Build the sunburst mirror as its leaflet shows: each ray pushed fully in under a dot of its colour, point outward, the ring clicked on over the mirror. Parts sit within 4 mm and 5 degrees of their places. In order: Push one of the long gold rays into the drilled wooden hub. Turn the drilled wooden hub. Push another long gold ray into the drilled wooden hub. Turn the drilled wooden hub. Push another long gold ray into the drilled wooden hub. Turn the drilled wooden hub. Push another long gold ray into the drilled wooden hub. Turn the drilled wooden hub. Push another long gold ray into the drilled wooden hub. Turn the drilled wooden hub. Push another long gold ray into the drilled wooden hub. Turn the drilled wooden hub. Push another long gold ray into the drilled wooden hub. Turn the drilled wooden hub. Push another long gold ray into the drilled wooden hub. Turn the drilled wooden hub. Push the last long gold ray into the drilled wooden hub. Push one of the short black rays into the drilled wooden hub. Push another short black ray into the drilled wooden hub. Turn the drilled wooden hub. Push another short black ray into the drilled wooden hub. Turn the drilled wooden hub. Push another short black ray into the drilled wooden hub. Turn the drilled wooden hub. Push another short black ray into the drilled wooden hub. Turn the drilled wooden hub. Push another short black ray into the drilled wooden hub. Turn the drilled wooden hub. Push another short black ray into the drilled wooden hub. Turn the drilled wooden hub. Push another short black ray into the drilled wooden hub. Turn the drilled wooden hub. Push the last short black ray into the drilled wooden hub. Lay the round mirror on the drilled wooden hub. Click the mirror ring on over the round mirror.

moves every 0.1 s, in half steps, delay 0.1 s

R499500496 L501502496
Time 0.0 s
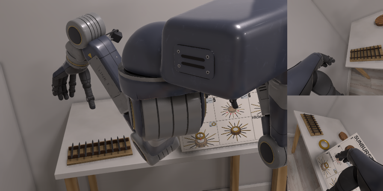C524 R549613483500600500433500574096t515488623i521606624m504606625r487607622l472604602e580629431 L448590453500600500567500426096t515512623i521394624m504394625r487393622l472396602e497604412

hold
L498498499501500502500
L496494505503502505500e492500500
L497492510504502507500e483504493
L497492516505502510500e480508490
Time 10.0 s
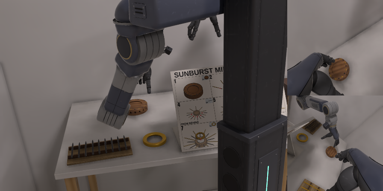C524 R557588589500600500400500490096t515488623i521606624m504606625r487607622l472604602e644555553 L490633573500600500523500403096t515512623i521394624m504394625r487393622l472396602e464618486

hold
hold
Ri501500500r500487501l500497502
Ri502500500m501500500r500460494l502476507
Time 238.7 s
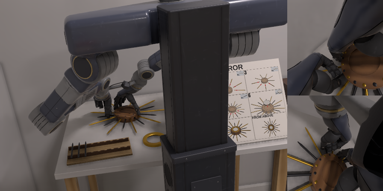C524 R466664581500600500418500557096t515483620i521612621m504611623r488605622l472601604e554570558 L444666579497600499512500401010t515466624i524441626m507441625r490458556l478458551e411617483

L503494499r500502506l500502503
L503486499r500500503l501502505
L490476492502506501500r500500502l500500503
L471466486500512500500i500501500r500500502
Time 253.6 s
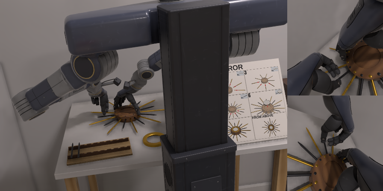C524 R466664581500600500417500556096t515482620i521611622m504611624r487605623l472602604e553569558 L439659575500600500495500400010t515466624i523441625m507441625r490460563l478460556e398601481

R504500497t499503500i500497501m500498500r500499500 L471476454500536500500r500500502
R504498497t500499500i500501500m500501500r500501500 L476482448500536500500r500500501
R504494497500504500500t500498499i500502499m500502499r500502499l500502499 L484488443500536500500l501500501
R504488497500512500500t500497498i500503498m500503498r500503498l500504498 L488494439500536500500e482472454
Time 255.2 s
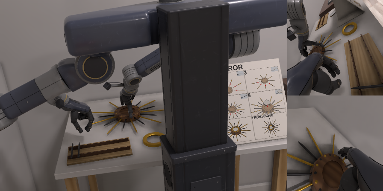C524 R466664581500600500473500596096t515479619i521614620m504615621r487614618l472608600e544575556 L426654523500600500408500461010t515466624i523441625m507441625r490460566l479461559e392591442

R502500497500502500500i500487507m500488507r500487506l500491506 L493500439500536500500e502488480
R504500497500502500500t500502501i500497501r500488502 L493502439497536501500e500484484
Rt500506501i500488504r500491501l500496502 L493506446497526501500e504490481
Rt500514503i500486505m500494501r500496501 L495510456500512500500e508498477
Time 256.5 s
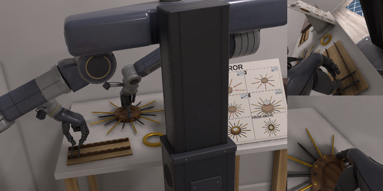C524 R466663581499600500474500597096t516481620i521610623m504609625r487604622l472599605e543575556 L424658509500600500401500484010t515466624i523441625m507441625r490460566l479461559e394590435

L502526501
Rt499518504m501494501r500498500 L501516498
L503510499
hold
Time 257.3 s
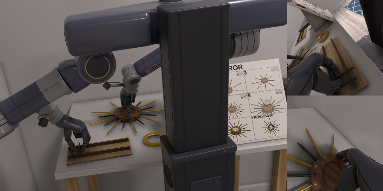C524 R466663581499600500475500597096t516481620i521610622m504609625r487604622l472599605e543575556 L424664510500600500401500484008t515465624i524442625m507442625r490460566l479461559e395593436

Lt500496500i500504500m500504500
Lt500501500m499500500
Lt501496498i500501499m499502499
Lt501491496i499503498m499503498r500500497l500499498
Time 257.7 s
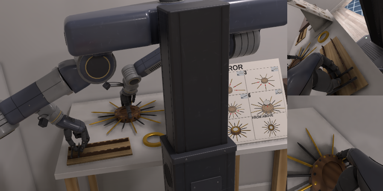C524 R466663581499600500475500597096t516481620i521610622m504609625r488604622l472599605e543575556 L424664510500600500401500484004t515464625i524445626m506444625r490460566l479461559e395593436

Lt501486495i499504498m500505497l501500497
Lt501488496l501499497
L503496499i499505498r500500497l501499497
R501504498500494500500 L503490499t501490497i499506498
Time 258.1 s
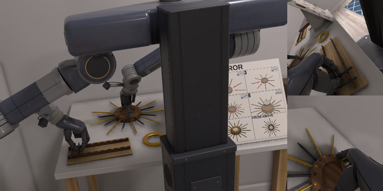C524 R466663581499600500475500597096t516481620i521610622m504609625r488604622l472599605e543575556 L424664510500600500401500484001t515461623i524444625m506445624r490460563l479461557e395593436

R501504498500488500500 L501482503r500500497l500500498
R504504497498482499500t498519504i499485505e508492502 L503468515499496502500r500500497l500500498e490484510
R504504497498476499500 L504456530499490502500e485478519
R502504497500472500500 L504464541500480504500r500499497l500499498e488484518
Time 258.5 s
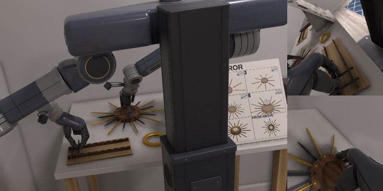C524 R466663581500600500463500593096t517482620i520610622m504609625r488604622l472599605e545574557 L424657513499600500402499481002t515461624i524445625m506445624r491460559l479460554e393590438

R504504497500470500500 L505478549499470506500e492496523
R504504497500470500500 L505490553499466506500e493500526
R503504499500468500500t495519504i501485505m500494500 L505496553499464506500r499499499l500499499e492498527
R504504497500466500500 L505498553499464506500e491496532
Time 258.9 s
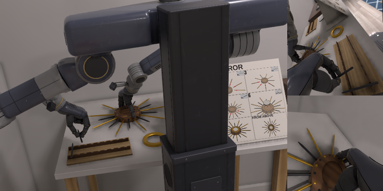C524 R466663581500600500447499585096t517482620i520610622m504609625r488604622l472599605e549572558 L424655523496600498408495461001t515461624i524445625m506445624r491459557l479459552e391589443

R504504497500466500500 L504500555497464505500e490496538
R504502497500468500500 L504502555497464505500r500499499l500500499
R503502499500470500500 L505502553496466507500
R504504500500474500500 L505500553496466507500
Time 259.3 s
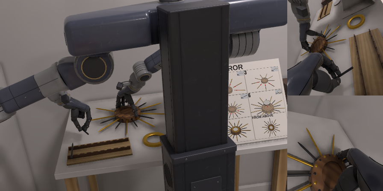C524 R466663580500600500427500568096t516482620i521610622m504609624r488604622l472599605e552570558 L425655536492599492424489435001t515461624i524445625m506445624r490458556l478458551e389588452

R504504500500476500500 L504500555497464505500
R504504497500480500500 L504500555497464505500e496490553
R504504497501484498500e504504500 L504500555497466505500e497486555
L505500553495466504500e499486559
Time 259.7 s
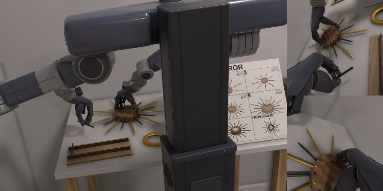C524 R466663581500600500418500557096t516482620i521610622m504610624r488604622l472599605e553569558 L425655548491599487445484418001t515461624i524445625m506445624r490458556l478458551e388585463

R505504498500496500500 L507500554496464503500
L506500556496464503500
L504502555495464504500
L505502553494464503500
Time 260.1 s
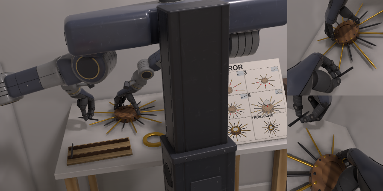C524 R466663581500600500417500556096t516482620i521610622m504610624r488604622l472599605e554570558 L426656561493598481469480407001t515461624i524445625m506445624r490458556l478458551e390584476

Rt495520504i500486505r501496501 L509504553495466502500e517494564
L512508552495466502500
L516512550495464502500
L524518543495466502500
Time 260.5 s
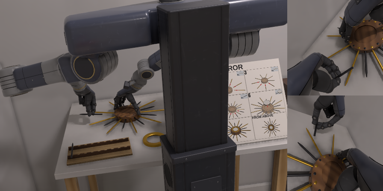C524 R466663581500600499417500556096t515482620i521610622m504610624r488604622l472599605e554570558 L428658572499597475495475403001t515461624i524445625m506445624r490458556l478458551e394584490

L531522535496470500500
L533522523497482501500
L530522512
L519514504
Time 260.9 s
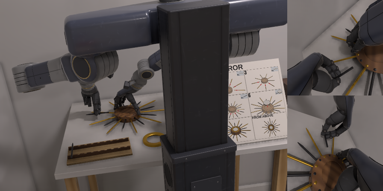C524 R466663581499600499417500556096t515482620i521610622m504610624r488604622l472599605e554570558 L434662577502596472508472404001t515461624i524445625m506445624r490458556l478458551e400587499

hold
hold
hold
L501500498507500499500
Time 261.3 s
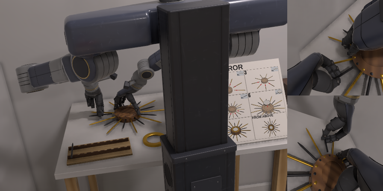C524 R466663581500600499417500556096t515482620i521611622m504610624r488604622l472599605e554570558 L435664578502596472508472404001t515461624i524445625m506445624r490458556l478458551e400587499

L502504497518500501500e490506481
L503506495524500502500
L507506495527502501500
L508504493527502501500
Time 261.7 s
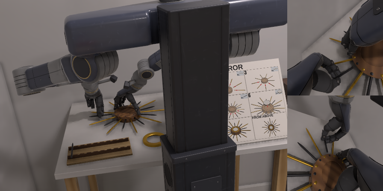C524 R466663581500600499417500556096t515482620i521610622m504610624r488604622l472599605e554570558 L435665578501599485508485401001t515461624i524445625m506445624r490458556l478458551e397590492

L510504494524500502500
L511502497515500502500
L512500500506500501500
L513498501
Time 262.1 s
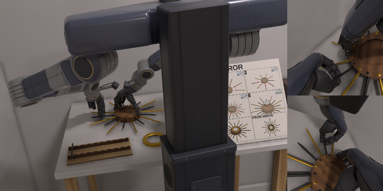C524 R466663581500600499417500556096t515482620i521611622m504610624r488604622l472599605e554570558 L437666578500600500508500400001t515461624i524445625m506445624r490458556l478458551e397595487

L513498501
L513498501
L513498498
L513498498
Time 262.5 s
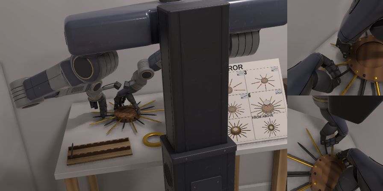C524 R466663581500600499417500556096t515482620i521611622m504610624r488604622l472599605e554570558 L440666578500600500508500400001t515461624i524445625m506445624r490458556l478458551e398596488

L513500501e504498509
L513500501e503496511
L513500501
L513498501
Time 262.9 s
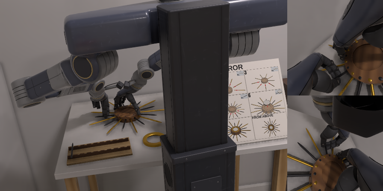C524 R466663581500600499417500556096t515482620i521611622m504610624r488604622l472599605e554570558 L442666578500600500508500400001t515461624i524445625m506445624r490458556l478458551e398596490

L513498501
L513498498
L510498499
L507500499
